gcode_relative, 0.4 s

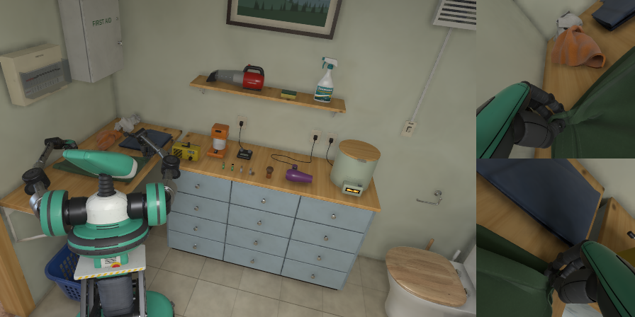R 739 -165 892, -12 7 -99, 89 -42 -14, 0, tips 19 55 119, 27 58 127, 4 50 123, -12 50 122, -27 52 109. L 822 264 894, 24 -8 -97, -92 31 -25, 0, tips 19 -47 122, 28 -58 126, 5 -52 123, -12 -50 122, -28 -52 109. Base. Camera -1075 -170 2011, 81 -28 -52, -26 -96 10

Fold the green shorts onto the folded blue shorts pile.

T1 G91 G1 X2.0 Y-1.5 Z-0.3 A-0.9 B-1.5 C0.0 S14.3
T1 M100 (thumb) -5.1 -44.3 17.2
T1 M100 (index) 1.6 25.7 8.5
T1 M100 (middle) -0.9 17.5 4.9
T1 M100 (ring) 0.3 10.8 -1.1
T1 M100 (little) 0.0 9.3 -0.1
T2 G91 G1 X2.5 Y-1.3 Z0.2 A-0.4 B-0.8 C0.5 S14.2
T2 M100 (thumb) -4.4 43.2 18.3
T2 M100 (index) 0.6 -25.8 8.7
T2 M100 (middle) -0.7 -16.8 5.1
T2 M100 (ring) -0.2 -11.3 -0.1
T2 M100 (little) -0.2 -11.4 -0.1
